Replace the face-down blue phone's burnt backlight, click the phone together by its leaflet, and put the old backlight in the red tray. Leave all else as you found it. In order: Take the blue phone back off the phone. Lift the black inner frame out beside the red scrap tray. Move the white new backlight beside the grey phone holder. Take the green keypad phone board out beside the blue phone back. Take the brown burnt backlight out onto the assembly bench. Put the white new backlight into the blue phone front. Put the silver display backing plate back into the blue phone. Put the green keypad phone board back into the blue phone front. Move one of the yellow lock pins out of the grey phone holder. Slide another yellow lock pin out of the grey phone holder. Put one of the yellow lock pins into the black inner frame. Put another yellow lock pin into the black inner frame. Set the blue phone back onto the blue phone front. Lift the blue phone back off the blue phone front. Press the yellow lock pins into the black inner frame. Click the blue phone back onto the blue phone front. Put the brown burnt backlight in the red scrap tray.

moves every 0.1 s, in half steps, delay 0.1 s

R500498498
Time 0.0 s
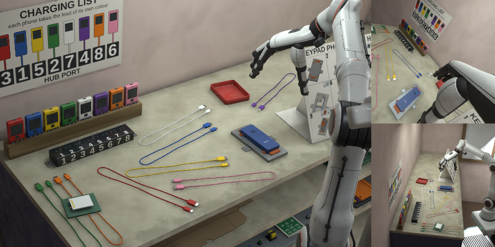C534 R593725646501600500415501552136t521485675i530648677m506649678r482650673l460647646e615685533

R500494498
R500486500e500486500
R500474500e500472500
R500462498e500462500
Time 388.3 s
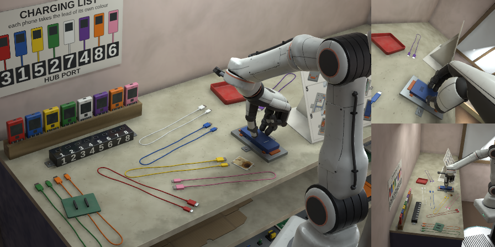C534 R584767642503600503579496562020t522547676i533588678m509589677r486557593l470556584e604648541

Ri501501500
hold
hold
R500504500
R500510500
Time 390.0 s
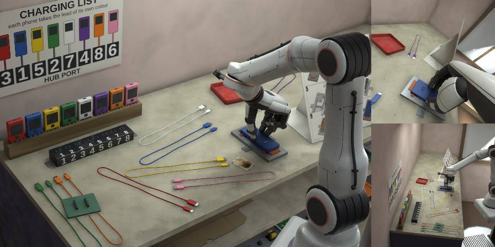C534 R584769643503600505579495561024t520543677i533588677m509588677r486557594l470556585e603649542

hold
Rt503503500i502503502m500504503
hold
Ri502504502m501505503
Rt504503499
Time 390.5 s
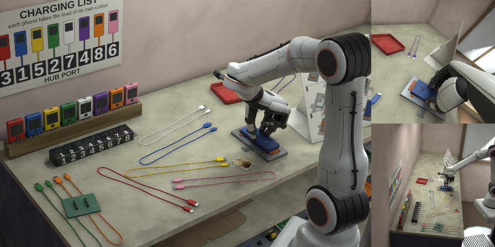C534 R584769643503600506579494561024t520543677i533587678m509587677r486557594l470556585e602649542

Rm500506502
R500552496t504504500i503505502m500506503
R500542496i503506501m500507503
R502532496
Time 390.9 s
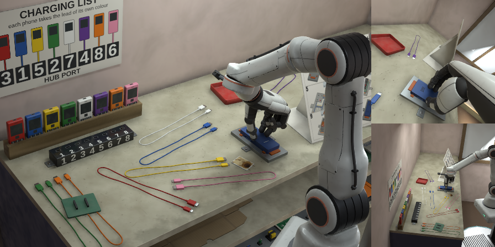C534 R584769642504600506579493561024t520543676i533587678m509588677r486557594l470556585e602649542

R502522498m500506503
R502512498
R502504498
R502500498
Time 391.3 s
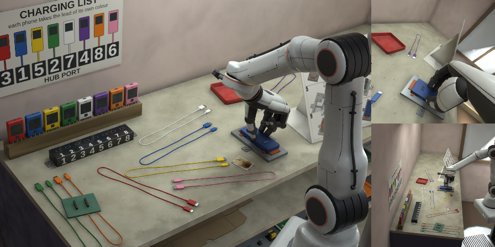C534 R584769642503600504579495562023t522546677i535590678m509590678r486557594l470556585e603649542

Rt499499500i500502501
Rt498498500i498498500
Ri498496499m500503501
Rt498498500m500502501
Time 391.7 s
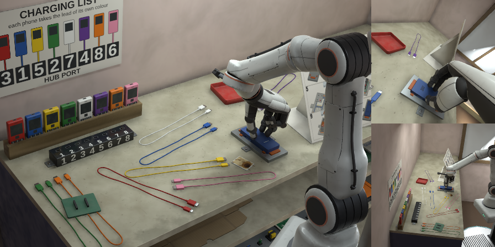C534 R584769642503600503579496562025t523545677i535593679m509591679r486557594l470556585e603649541

Rt499496500i500502499m500505500
Rt499494500i500505500m500508500
R502502500t500495500m500508500
Rm500506500
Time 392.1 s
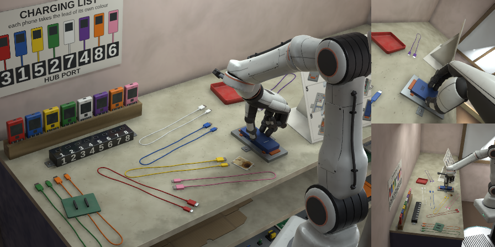C534 R584769642503600503579496562031t521541677i534592678m509594679r486557594l470556585e603648541

hold
Rm500501500
Rm500499500
Rm500496500
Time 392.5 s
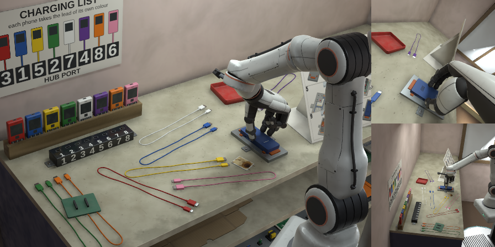C534 R584769642503600503579496562038t521538677i534594678m509600678r486557594l470556585e603648542

R500498498m500495500
R500496498m500495499
R500496498m500496499
R502494500
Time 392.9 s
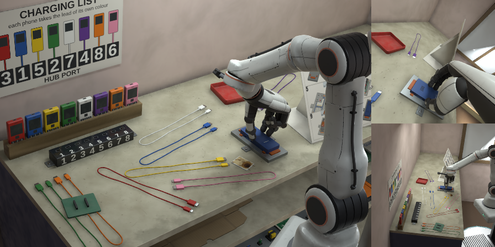C534 R584768642503600503579496562035t521538677i534594678m509595678r486557594l470556585e603648541

R502492500
R500488500m500501500
R500490500
hold
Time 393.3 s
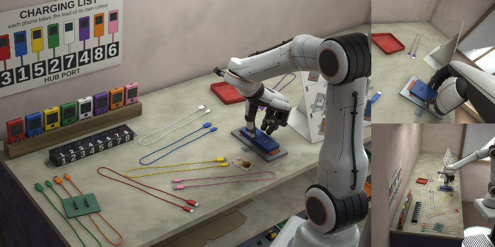C534 R584767642503600503579496562035t521538677i534594678m509594678r486557594l470556585e604648540

hold
hold
hold
R500498498
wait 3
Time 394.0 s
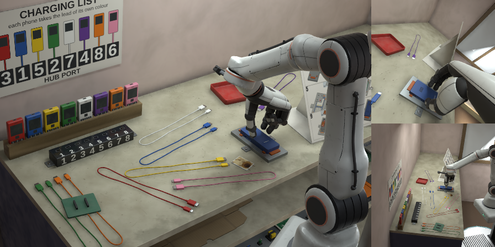C534 R584766642503600503579496562035t521538677i534594678m509595678r486557594l470556585e604648540

R500492500
R500484500
R502480500
R502484498
R500490498
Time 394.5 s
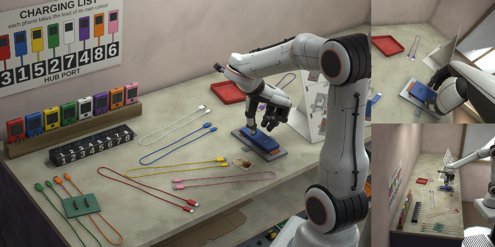C534 R584763642503600503579496562035t521538677i534594678m509595678r486557594l470556585e605648539

hold
hold
hold
Rt500499500i500503500m500499499
Rt500487502i498516503m499488492
